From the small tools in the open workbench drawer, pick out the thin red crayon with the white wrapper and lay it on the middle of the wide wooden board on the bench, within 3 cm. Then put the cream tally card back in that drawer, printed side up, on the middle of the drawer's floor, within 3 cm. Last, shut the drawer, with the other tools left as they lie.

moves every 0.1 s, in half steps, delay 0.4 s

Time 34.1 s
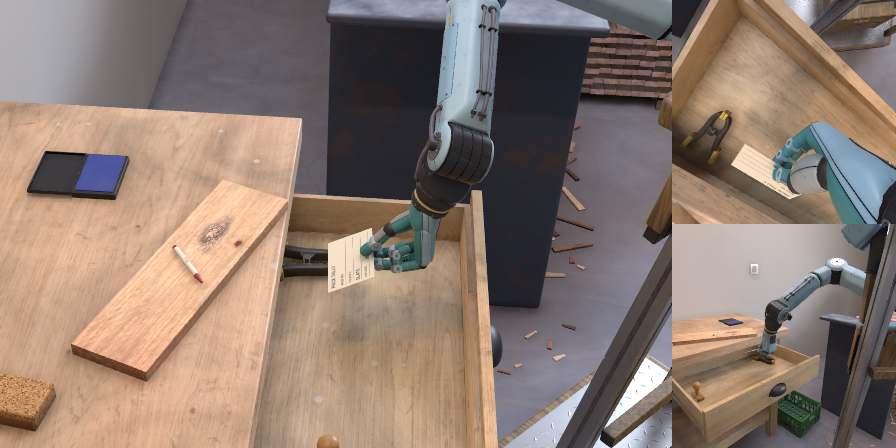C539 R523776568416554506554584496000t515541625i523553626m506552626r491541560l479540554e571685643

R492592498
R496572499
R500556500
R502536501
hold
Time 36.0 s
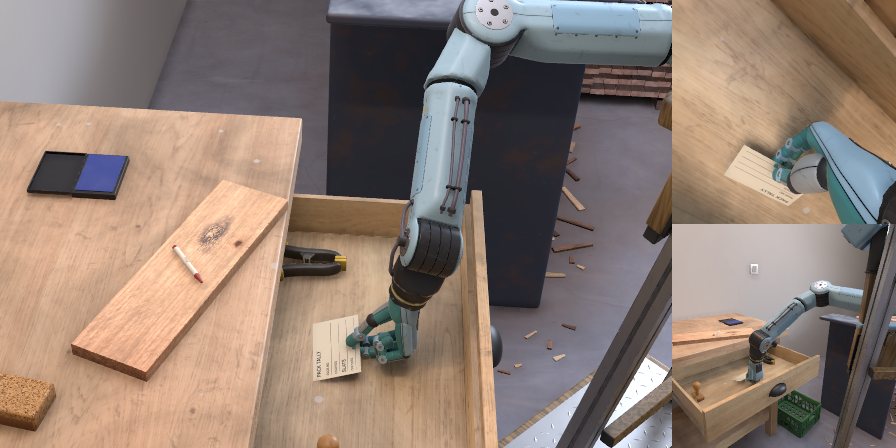C539 R519806557420559505559580496000t515540625i524553625m507553626r490542559l479540554e567706632

R505492497496500451500t500499500i500501500
R509492498497500450500i500501500m500501500
R511490499497500450500t500498500i500502500m500502500
R513494499497500450500t500495499i500505499m500506499r500500501l500500501
R515496498494500451500t500491499i499510500m499509499r500500502l500499502
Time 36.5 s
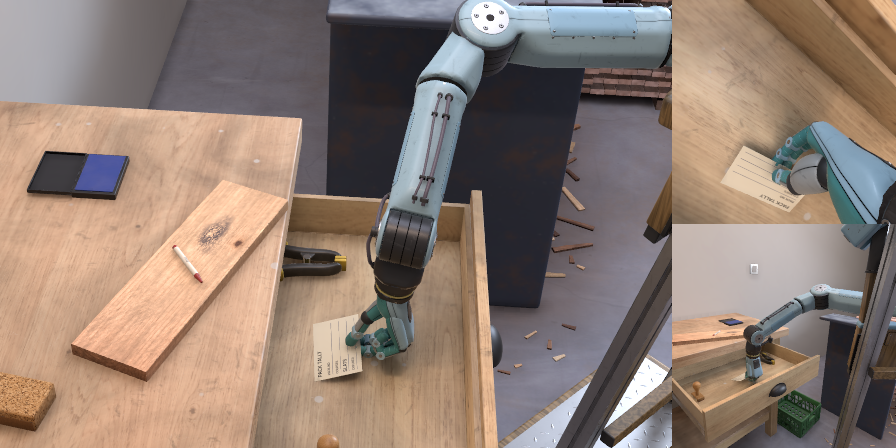C539 R519806557436577506577564494001t515538625i524554626m507554626r490542559l479540554e566712632

R519496499496500453500t500488498i499511499m499510499l500499504
R532480498496500466500t500490500i500510500m500509500r500500502l501499504
R546460497499500479500t500491500i500509500m500509500r500500502l501499503e498496508
R561432497501500490500t500491500i500510500m500510500r500500502l500500502e496464532
R573410496500500494500t500490500i500510500m500510500r500500502l500500501e495448544
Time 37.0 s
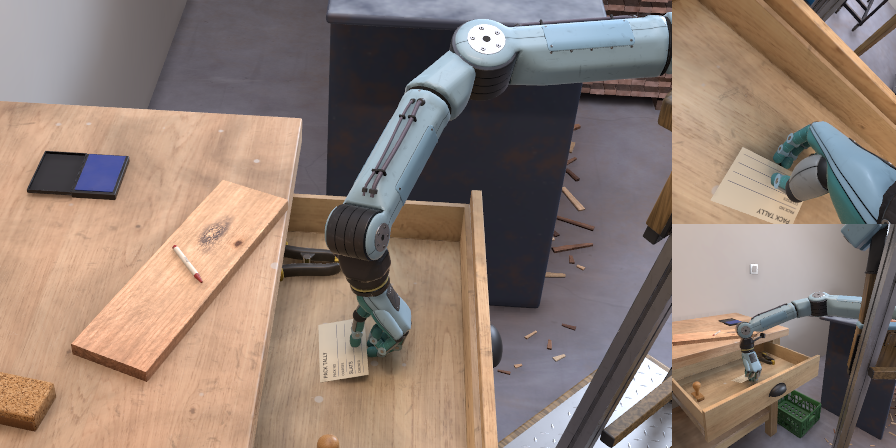C539 R522805557466594503594534493019t515530624i524564625m506564625r490541561l478540556e566721628

R580394494r500500502l500500501
R582388494499500496500
R578392495500500494500
R571402496r500499501
R559418497e505454522
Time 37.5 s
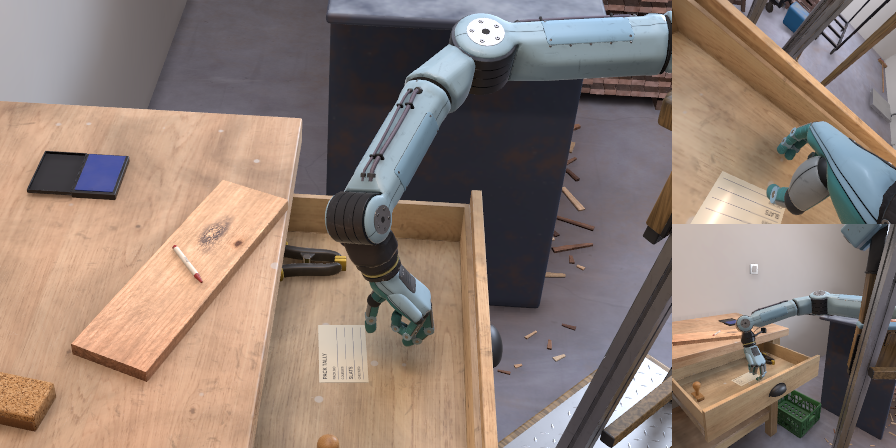C539 R534793556475597502597525493048t514515624i524579625m506578625r490541564l478539559e566715633

R548432498501502496500r500499501
R532456498
hold
hold
hold
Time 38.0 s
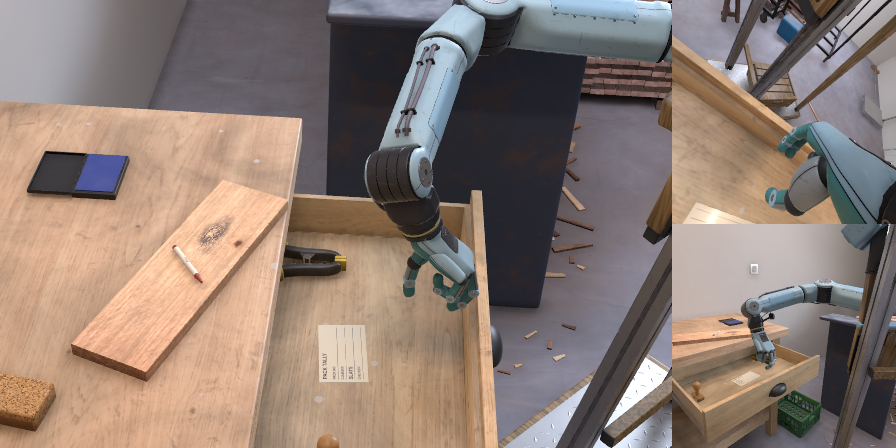C539 R547775555478598502597522493051t514514624i524580625m506579625r490540565l478539560e567703639

hold
R527498499t501498500i500502500m500502500
R552500497499498502500t501495500i500505500m500506500
R584500495t500492500i500508500m500509500
R605502494499498504500t500490500i500510500m500510500e503482519
R624502491499500504500t500490500i500510500m500510500e504480517
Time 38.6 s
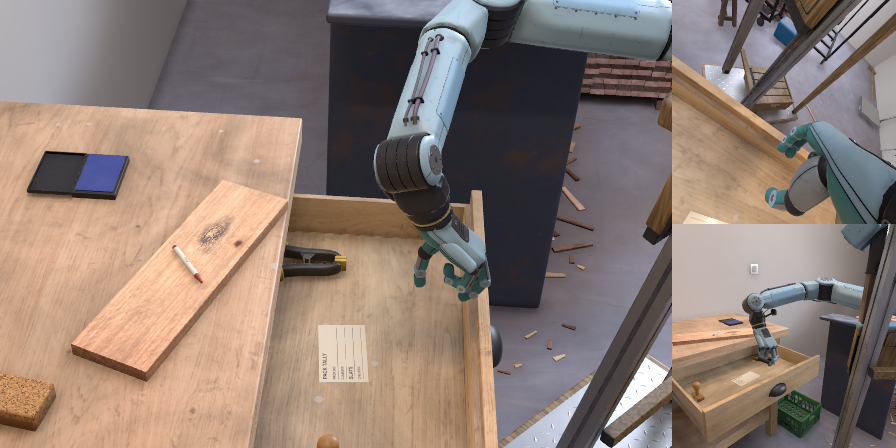C539 R550772555479598502597521492051t515514624i524580625m506580625r490540566l478539560e567701640

R637502490499500504500e504480509
R643504491499500504500e505476497
R643510491499500504500e504478491
R628534492e501496480
R607562493499500502500e497518472
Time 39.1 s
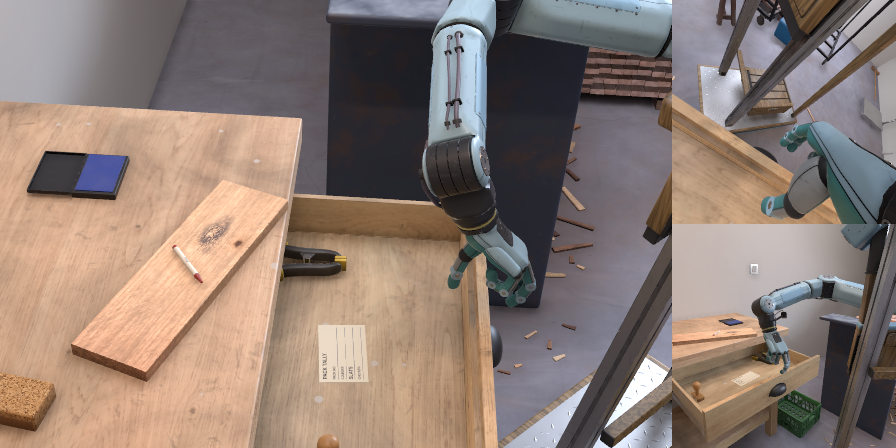C539 R570773553476597502597524493078t515501624i524594625m507594625r490540566l478539560e568697643

R571592496e492542475
R537608499e490560475
R514610502e490566483
R504602501
R499588502
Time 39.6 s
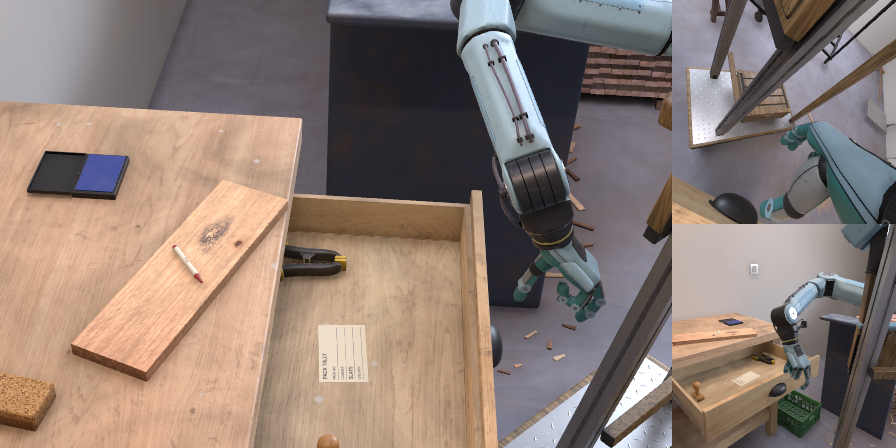C539 R593781552474597502596526493080t515499624i524594625m507595625r490540566l478539560e568697639

R496570501
R481546501
R460524504
R431508505501500504500
R409504508500500508500e499504510
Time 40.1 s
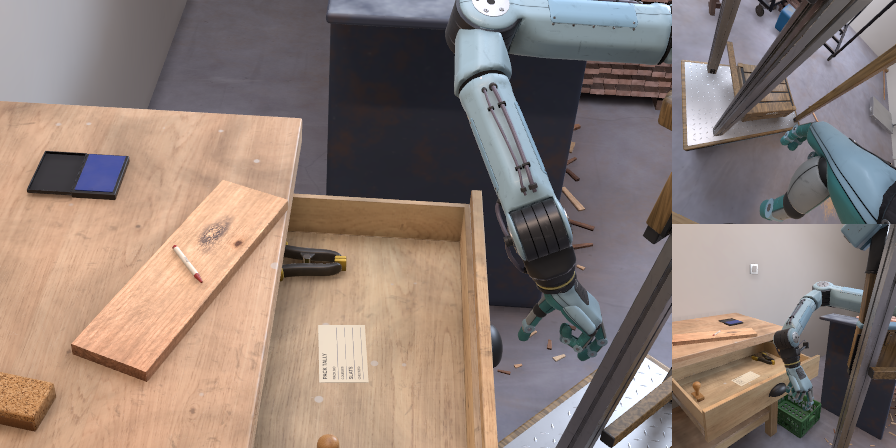C539 R594801552474597502596526493080t515499624i524594625m507595625r490540566l478539560e566708636

R388506508500500515500e499502510
R369510510501500521500t499491499e500498508
R359512511502500525500t499485499e500498500
R357512510503500528500t499484499e501492496
R357510510503500528500t499484498e501496490
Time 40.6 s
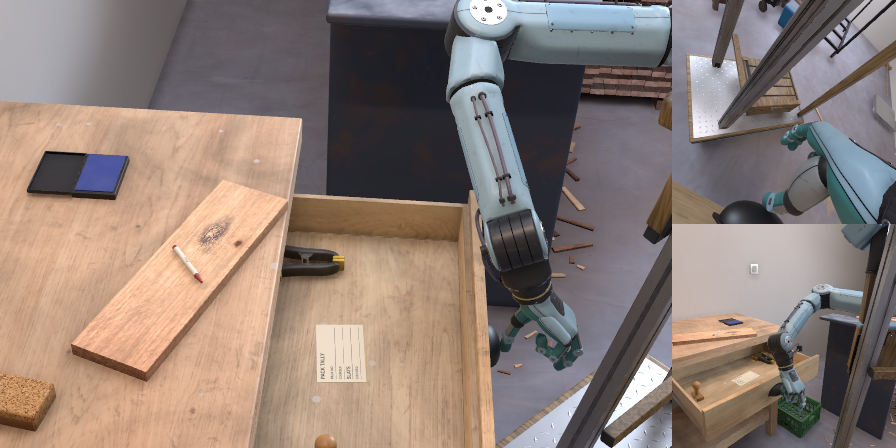C539 R582804552471596502595529493069t516511625i524594625m507595625r490540566l478539560e566710637

R357508510503500530500t499484498e501498490
R357508510503500530500t499484497
R356508512503500530500t499484497
R357506510503500530500t499485497
R357506510502498532500t499485497
